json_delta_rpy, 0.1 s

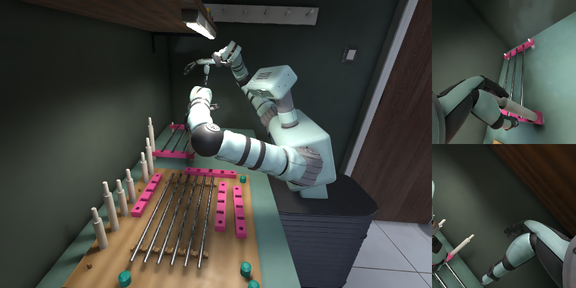R 542 -173 385, 42 7 -91, 89 16 42, 81, tips 13 -10 103, 18 89 104, 3 90 105. L 548 -87 167, 1 -2 -100, -65 76 -2, 38, tips 9 -10 104, 18 -61 106, 3 -61 105. Base. Camera 394 778 512, 4 -90 -42, -100 -6 4

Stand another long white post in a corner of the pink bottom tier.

{"left": {"grip": 0.52, "index": {"index_x": -0.1, "index_y": -1.5, "index_z": 0.2}, "middle": {"middle_x": -0.3, "middle_y": -1.9, "middle_z": 0.8}}}
